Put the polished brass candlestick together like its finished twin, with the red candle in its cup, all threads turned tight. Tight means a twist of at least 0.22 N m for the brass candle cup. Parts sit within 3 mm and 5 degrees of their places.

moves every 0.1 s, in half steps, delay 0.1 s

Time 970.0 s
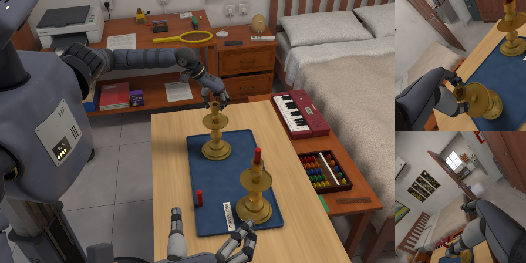C540 R497612328527519595596502473096t515488623i521606624m504606625r487607622l472604602e411667293 L504690513500600500401500512038t515480625i524427625m506427625r490460566l479461559e402646532

L502500500500396500500
L502500500500396500500
L502500502502412500500
L500500502502432500500t500496500i500503500m500503500
L500500502502456500500t500494500i500505500m500505500
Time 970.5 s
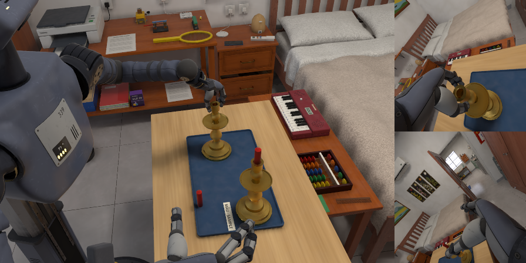C540 R497612328527519595596502473096t515488623i521606624m504606625r487607622l472604602e411667293 L504690513500600500428500430038t515480625i524427625m506427625r490460566l479461560e412656527

L500502500m500505500
L498502500500514502500t500499500i500505500m500505500
L498500502500544502500t500497500i500501500m500501500
L498502502500574502500t501488497i499505499m500505498r500500498l500500499
L498502500500594500500t501479494i499509497m500508496r500500497l501500497
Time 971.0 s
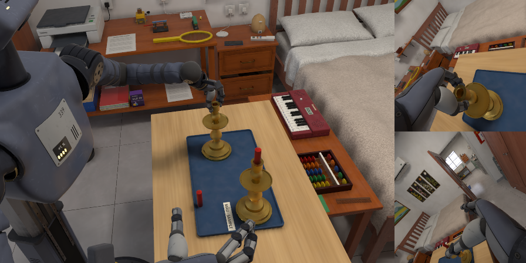C540 R497612328527519595596502473096t515488623i521606624m504606625r487607622l472604602e411667293 L504690513500600500432500427031t515477625i524431626m506431626r490460566l479461560e414657527

L498500500498602500500t501476492i499511497m500510496
L500500500498602500500t501478493r500500497l501499497
L500500500500598500500i498513497m500512497r500500497l501500497e485442528
L500498500500592498500
L500498498498588500500t501479494m499512496r500500497l500500498
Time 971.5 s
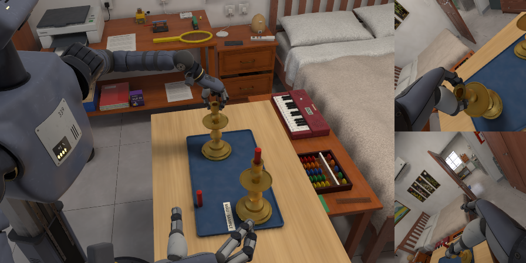C540 R497612328527519595596502473096t515488623i521606624m504606625r487607622l472604602e411667293 L504690513499600501400499507028t516474624i524431625m506431625r490460562l479461556e402645533

L500500498498590500500
L500500498500594500500r500499497l500499498
L498500498500600500500
L498500498500598500500
L500498498498578500500t501477493m501510496r499499498l500499499
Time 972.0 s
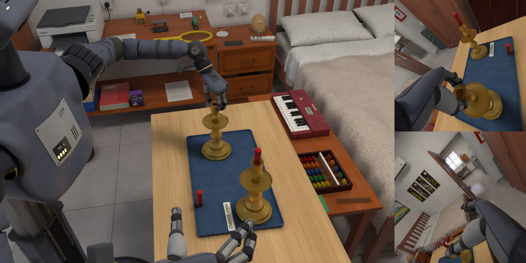C540 R497612328527519595596501473096t515488623i521606624m504606625r487607622l472604602e411667293 L504690513500600501439499580028t515475624i524432625m505432625r491459558l479460553e414636537

L498498500500554500500e554454504
L498498500500542500500
L498498498500540500500r500498499l500499499
L498498500500542500500
L498498500500546500500
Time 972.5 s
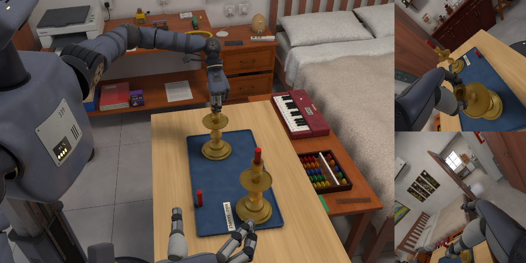C540 R497612328527519595596502473096t515488623i521606624m504606625r487607622l472604602e411667293 L504690513500600500489500599028t514475624i524432625m506432625r490458556l478459551e429625538

L498498500500552500500
L498498500500556500500
L498498500500558500500
L498498498502558500500
L498498498502552502500t502485496i499507498m500507498e540510479
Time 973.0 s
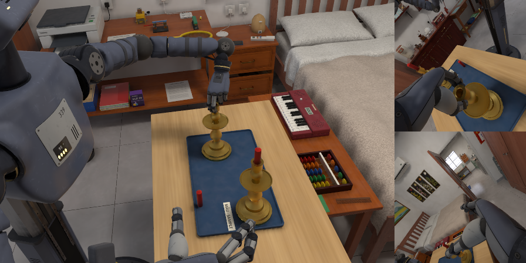C540 R498612328527519595596502473096t515488623i521606624m504606625r487607622l472604602e411667293 L504690513501600500536500593028t514474624i524432625m507432625r490457556l478458551e439635532

L498498500500534502500t500496500i500502500m500502500
L498498500500516500500t500501500i500499500m500499500
Lt500502500i500498500m500498500
Lt500503500i500496500m500496500
Lt500503500i500496500m500496500
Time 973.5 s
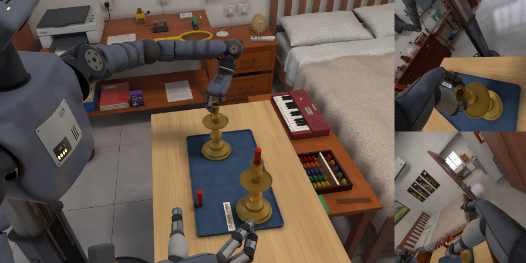C540 R497612328527519595596502473096t515488623i521606624m504606625r487607622l472604602e411667293 L504690513500600500560500580032t514477625i524431626m506430625r490457556l478458551e445637529

hold
Lm500499500r500502502l500501502
Lt501500500r500501504l500501503
Lr500502507l501502506
Ll500501504e501512494
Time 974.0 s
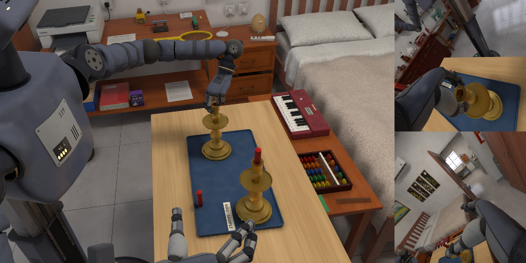C540 R497612328527519595596502473096t515488623i521606624m504606625r487607622l472604602e411667293 L504690513500600500560500580038t514480625i524427626m507427625r490458558l478459552e445637529

Lr500500504l500500503e499520492
L500500500500484500500r500500502l500500502
L500500500500460500500r500500502
L500500500500440500500
L498500502500432500500r500500502l500500501
